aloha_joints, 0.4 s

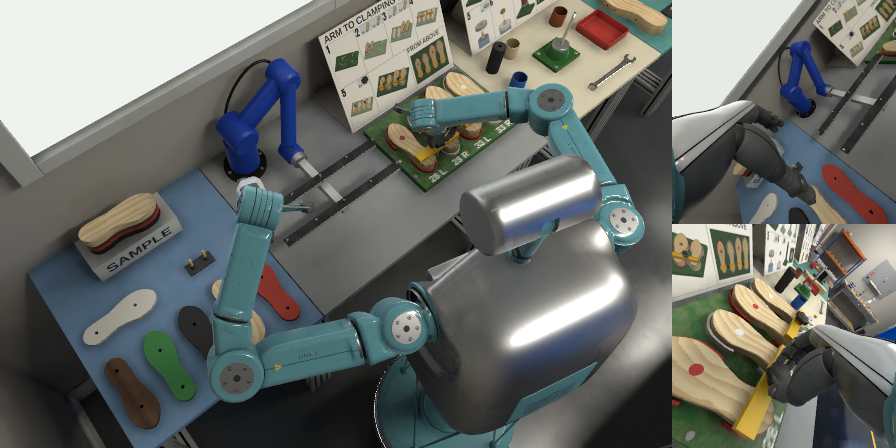R joints 104 15 -110 79 74 -100 138, 565 -165 86, 1 1 -100, 26 -97 -1, 32, tips 12 23 124, 22 70 125, 4 71 125. L joints 127 86 -78 121 91 -94 35, 400 389 331, 0 0 -100, -100 0 0, 96, tips 15 12 123, 21 -106 124, 4 -106 125. Torso joints 288. Base. Camera -197 484 1345, 44 -20 -88, -41 -91 0
[2.211, 1.503, -1.360, 2.112, 1.596, -1.632, 0.609, 1.00, 0.015, 0.012, 0.123, 0.021, -0.106, 0.124, 0.004, -0.106, 0.125, 1.813, 0.259, -1.915, 1.373, 1.296, -1.753, 2.411, 0.33, 0.012, 0.023, 0.124, 0.022, 0.070, 0.125, 0.004, 0.071, 0.125, 0.288, 0.000, 0.000, 0.000]

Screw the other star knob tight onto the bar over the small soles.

[2.211, 1.503, -1.359, 2.112, 1.596, -1.632, 0.609, 1.00, 0.015, 0.012, 0.123, 0.021, -0.106, 0.124, 0.004, -0.106, 0.125, 1.810, 0.258, -1.914, 1.372, 1.299, -1.753, 2.416, 0.33, 0.012, 0.023, 0.124, 0.022, 0.071, 0.125, 0.004, 0.072, 0.125, 0.288, 0.000, 0.000, 0.000]
